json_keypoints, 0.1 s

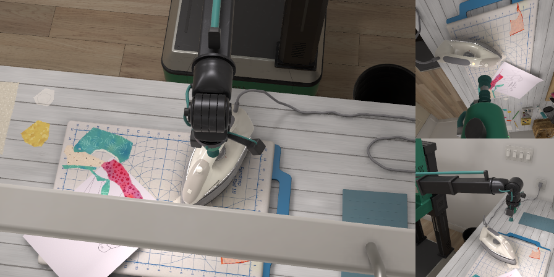R -2 845 255, 0 0 -100, 0 100 0, 40. Camera -97 1348 1572, 8 -37 -92, -99 -12 -3
{"arm": {"points": [-1.8, 845.1, 374.6, -2.1, 814.7, 254.7, -2.1, 874.7, 254.5]}}

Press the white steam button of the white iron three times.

{"arm": {"points": [27.1, 858.0, 333.3, 27.1, 828.0, 213.4, 27.1, 888.0, 213.3]}}
